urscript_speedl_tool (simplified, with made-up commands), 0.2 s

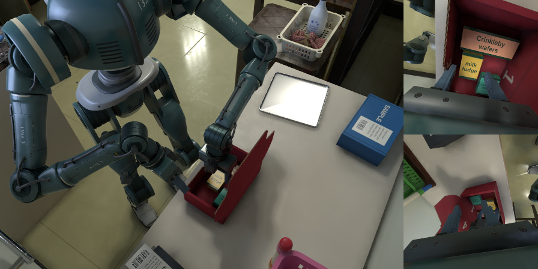R -96 816 416, 42 90 -13, -63 39 67, 45. L 14 955 524, 0 100 -1, 82 0 -57, 63. Base. Camera 1734, -3 81 58, 100 4 0

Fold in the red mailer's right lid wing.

right: speedl(in_tool([-0.026, 0.003, -0.005, 0.00, -0.01, -0.04]), a=5)
right: rq_move(150)
left: speedl(in_tool([0.017, -0.006, -0.208, -0.05, -0.01, 0.01]), a=5)
left: rq_move(109)
set_base([0.000, 0.000, 0.00])
